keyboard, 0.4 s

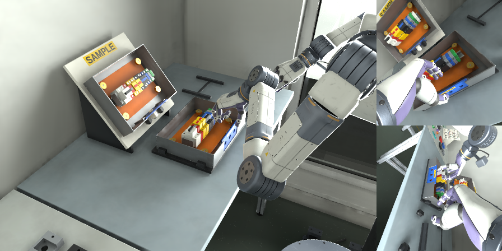R 325 698 1187, -45 85 26, -70 -16 -70, 17, tips 15 24 124, 15 69 126, 7 43 74, -10 41 66, -22 39 59. L 139 730 1038, 0 100 1, 88 1 -47, 45, tips 15 -15 124, 24 -75 125, 6 -75 125, -10 -40 66, -21 -39 60. Base. Camera 837, 0 59 81, 100 0 0

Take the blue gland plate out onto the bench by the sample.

R> x1 L> d5 f5 s9 x14 thumb 0 -4 0 index 0 4 0 middle 0 5 0
